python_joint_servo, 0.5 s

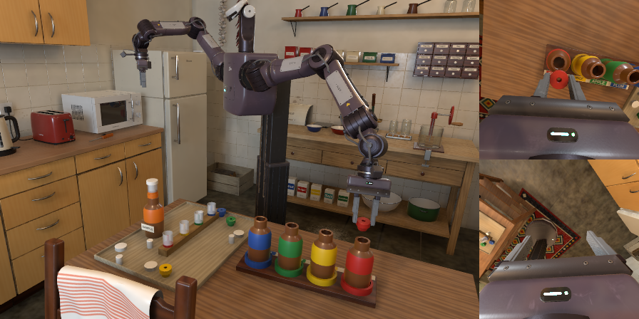R joints -26 142 29 92 -78 45 123, 487 -337 495, 0 0 -100, 0 -100 0, 110. L joints 58 120 -120 62 -23 35 -71, -11 817 215, 14 19 -97, 81 -59 1, 36. Torso joints 846. Base. Camera 613 1502 646, -33 -90 -29, -94 33 3
right.servo_j([-0.454, 2.486, 0.512, 1.608, -1.370, 0.788, 2.142])
right.gripper.move(0.110)
left.servo_j([1.016, 2.100, -2.096, 1.084, -0.409, 0.613, -1.235])
left.gripper.move(0.036)
torso.move(0.846)
base.move(0.000, 0.000, 0.000)

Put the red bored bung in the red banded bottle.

left.servo_j([1.022, 2.091, -2.110, 1.063, -0.406, 0.622, -1.234])
left.gripper.move(0.026)
